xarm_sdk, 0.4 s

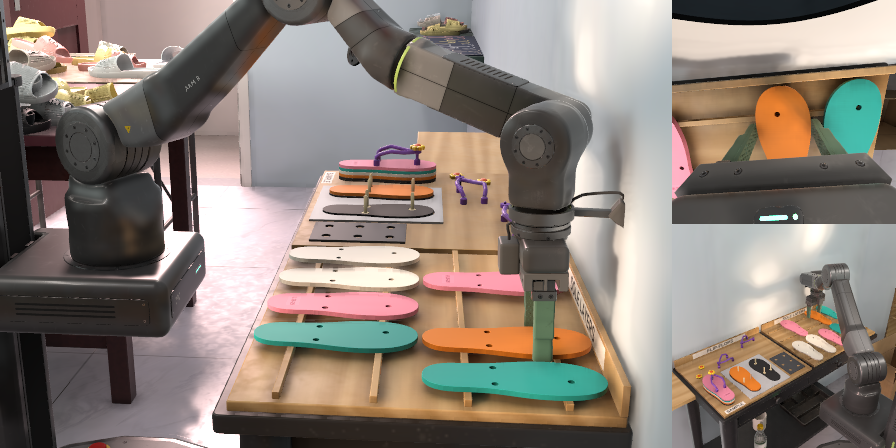R 667 -355 33, 3 -1 -100, 0 -100 1, 76. Base. Camera 531 -1320 459, -9 95 -30, 100 9 -1
arm.set_servo_cartesian([667.4, -354.7, 32.7, 179.7, -1.9, 0.1])
arm.set_gripper_position(584)
base.move(0.0, 0.0, 0.0)

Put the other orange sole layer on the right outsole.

arm.set_servo_cartesian([666.8, -354.7, 47.6, 179.7, -1.9, 0.1])
arm.set_gripper_position(534)
base.move(0.0, -0.1, 0.0)
